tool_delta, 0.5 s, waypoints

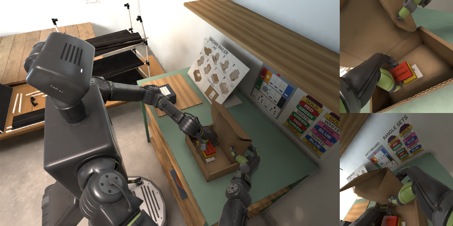R 287 670 415, -16 27 95, 99 0 17, 50, tips 14 12 125, 24 77 125, 6 77 125, -10 40 66, -21 39 59. L 176 782 495, 2 100 0, -93 2 -36, 44, tips 15 -17 124, 23 -76 125, 7 -76 125, -10 -43 56, -22 -42 51. Base. Camera 1611, -1 74 68, 100 1 0

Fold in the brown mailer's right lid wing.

R506507511500499499490t501501500i500492500m500490500r500500500l500500500 L499501506500500500485t504472494i499516496m499512497r500500500l500500500 B500500500
